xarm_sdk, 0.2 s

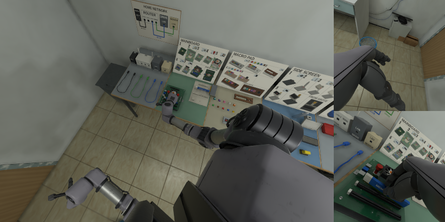R 425 -419 70, 13 -23 -96, 24 -94 26, 0, tips 16 40 124, 21 55 125, 5 54 124, -12 43 56, -28 40 51. L 500 404 216, 75 17 -65, 52 -75 41, 96, tips 15 12 123, 26 -105 124, 5 -106 125, -16 -106 122, -40 -102 103. Base. Camera 193 -45 925, 21 -29 -93, -81 -59 0
right.set_servo_cartesian([424.7, -418.7, 69.6, 165.0, -4.0, 15.3])
right.set_gripper_position(1)
right.move_thumb(16.0, 39.7, 124.1)
right.move_index(21.1, 55.3, 125.5)
right.move_middle(5.0, 54.2, 123.6)
right.move_ring(-11.8, 42.7, 55.8)
right.move_little(-27.7, 40.1, 50.9)
left.set_servo_cartesian([500.4, 403.9, 215.8, 147.8, -40.3, 57.0])
left.set_gripper_position(850)
left.move_thumb(15.0, 12.0, 123.1)
left.move_index(25.9, -105.4, 124.4)
left.move_middle(5.0, -106.2, 125.3)
left.move_ring(-16.1, -106.3, 121.7)
left.move_little(-39.7, -102.0, 103.2)
base.move(0.0, 0.0, 0.0)

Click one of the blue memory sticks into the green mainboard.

right.set_servo_cartesian([424.4, -419.9, 72.0, 164.8, -3.3, 15.8])
right.set_gripper_position(0)
right.move_thumb(24.3, 85.3, 93.8)
right.move_index(19.2, 28.3, 110.5)
right.move_middle(5.0, 34.5, 110.9)
right.move_ring(-11.6, 42.8, 55.8)
right.move_little(-27.5, 40.2, 50.9)
left.set_servo_cartesian([500.5, 403.9, 215.6, 147.8, -40.3, 57.0])
base.move(0.1, 0.0, 0.0)
